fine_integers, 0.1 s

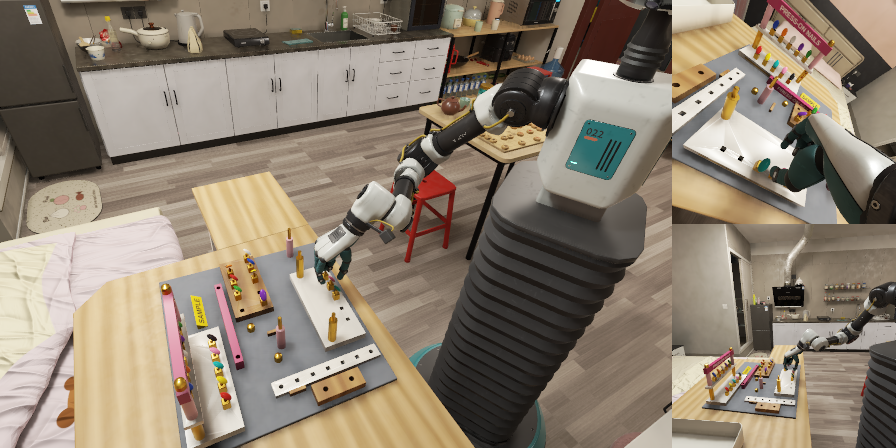R 380 -418 99, 4 2 -100, 85 -53 3, 18, tips 16 24 125, 15 70 126, 7 44 74, -10 41 66, -22 40 59. Base. Camera 949 -52 801, -66 -42 -62, -57 82 5
37999,-41805,9875,27399,15241,664,1772,1551,2400,12459,1528,6988,12552,663,4355,7377,-980,4059,6585,-2182,3956,5857,0,0,0

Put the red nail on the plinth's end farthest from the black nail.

40321,-45829,10158,27384,15234,492,1769,1536,2415,12458,1515,6958,12550,656,4395,7363,-983,3989,6575,-2095,3959,5936,6,2,1
